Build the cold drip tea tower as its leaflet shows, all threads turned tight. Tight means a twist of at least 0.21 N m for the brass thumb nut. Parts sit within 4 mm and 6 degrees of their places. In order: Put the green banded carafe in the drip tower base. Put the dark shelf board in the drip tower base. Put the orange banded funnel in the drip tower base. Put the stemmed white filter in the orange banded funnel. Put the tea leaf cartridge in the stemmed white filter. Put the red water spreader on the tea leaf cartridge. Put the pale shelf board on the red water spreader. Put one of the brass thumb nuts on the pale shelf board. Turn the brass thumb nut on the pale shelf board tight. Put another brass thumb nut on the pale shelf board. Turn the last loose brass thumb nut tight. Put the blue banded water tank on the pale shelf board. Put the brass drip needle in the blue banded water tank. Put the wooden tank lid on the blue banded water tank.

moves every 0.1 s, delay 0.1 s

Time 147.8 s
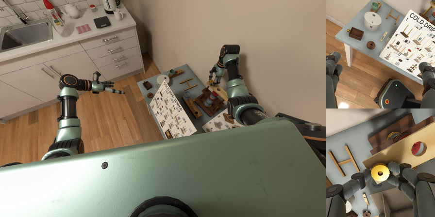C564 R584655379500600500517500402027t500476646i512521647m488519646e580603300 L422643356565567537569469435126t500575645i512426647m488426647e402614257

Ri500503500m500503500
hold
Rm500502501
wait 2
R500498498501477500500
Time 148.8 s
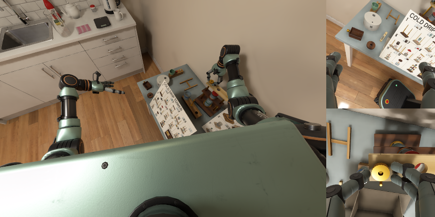C564 R584655379500600500578500437034t500474646i512525647m488525647e580603300 L422643356565567537569469435126t500575645i512426647m488426647e402614257

R500499498500440500500
R501499498500440500500
R501499498500441500500
R500499499500440500500
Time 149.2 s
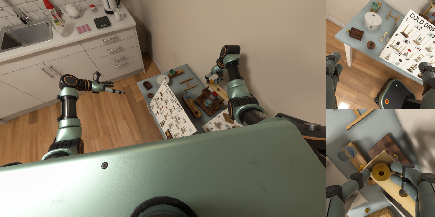C564 R585655379500600500600500507034t500474646i512525647m488525647e580603299 L422643356565567537569469435126t500575645i512426647m488426647e402614257

R500499499500441500500
R500498499500441500500
R500498499500442500500
R500498499500442500500
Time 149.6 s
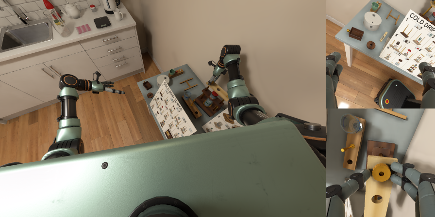C564 R585655379500600500561500579034t500474646i512525647m488525647e580603299 L422643356565567537569469435126t500575645i512426647m488426647e402614257

R501499498500441500500
R501499499500439500500
R500499499500441500500
R500499499500441500500
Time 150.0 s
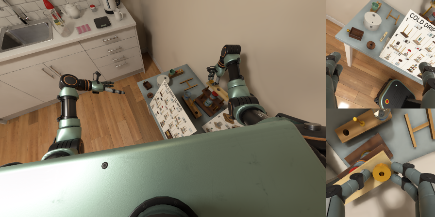C564 R585655379500600500472500596034t500474646i512525647m488525647e580603300 L422643356565567537569469435126t500575645i512426647m488426647e402614257

R500499499500442500500
R500499499500441500500
R500498500501441500500
R500499499501440500500
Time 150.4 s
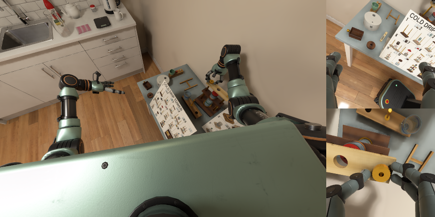C564 R585655379500600500415500553034t500474646i512525647m488525647e580603300 L422643356565567537569469435126t500575645i512426647m488426647e402614257

R500499499500441500500
R499499499500442499500
R499498500500441500500
R499499499500440500500
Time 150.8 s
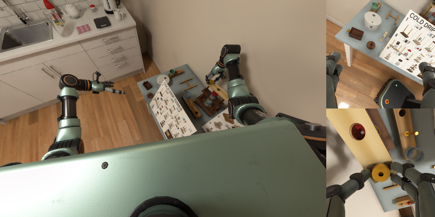C564 R585655380500600500404500473034t500474646i512525647m488525647e580603300 L422643356565567537569469435126t500575645i512426647m488426647e402614257

R500499499500440500500t500505500i500495500m500495500
R499499498500441500500m500494500
R499499498500444500500t500505500i500495500m500494500
R499499498501464500500t500501500i500494500m500494500
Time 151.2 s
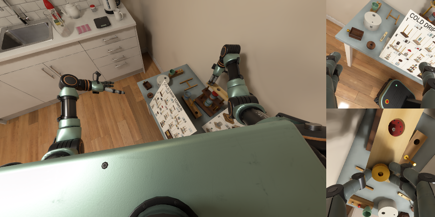C564 R585655380500600500456500410026t500477646i512521647m488520647e580603300 L422643356565567537569469435126t500575645i512426647m488426647e402614257

Ri500495500m500494500
R500498498500498500500i500498500m500494500
R500498499t500505499i500498499m500498499
Rt500509497i500496498m500497498
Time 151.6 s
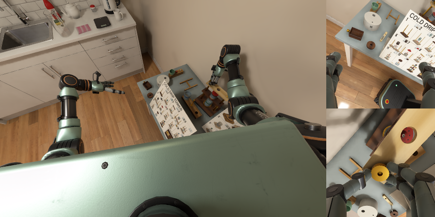C564 R584655380500600500477500403023t500477646i512518647m488516648e580603300 L422643356565567537569469435126t500575645i512426647m488426647e402614257

R500499500500504500500
R500499499500523500500m500495498
R500498499501545500500i500495498
R500498499501557500500m500494498
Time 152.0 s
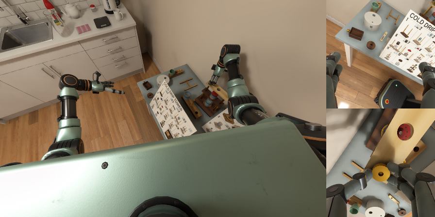C564 R584655380500600500457500410022t500479645i512518647m488517647e580603300 L422643356565567537569469435126t500575645i512426647m488426647e402614257

R500498499500559500500t500507498
R500498499500559500500t500508497i500494498m500493497
R500499499500559500500t500509497i500493498m500492497
R500498499500559500500
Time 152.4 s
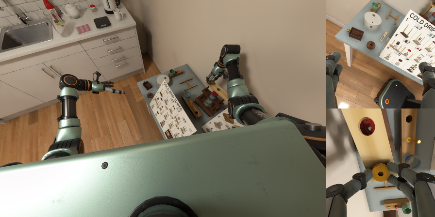C564 R585655380500600500402500481021t500479645i512518646m488517646e580603300 L422643356565567537569469435126t500575645i512426647m488426647e402614257

R501498499500559500500m500493498
R501498498500559500500
R501498498500559500500
R500499498500559500500
